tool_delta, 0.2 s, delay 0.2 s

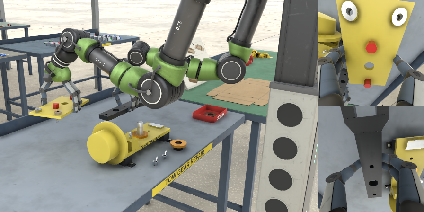R -127 459 1348, 1 100 0, 83 0 -56, 39, tips 0 -28 144, 12 28 146, -12 28 146. L -331 387 1135, 0 100 0, -97 0 26, 104, tips 0 59 145, 12 -62 147, -12 -62 147. Base. Camera 565, 1 32 95, 100 -2 0

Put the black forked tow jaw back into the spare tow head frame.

R486579464500499500485t500544475i500462483m500462483 L500499495500500500486t500442489i500548496m500546497 B500500500
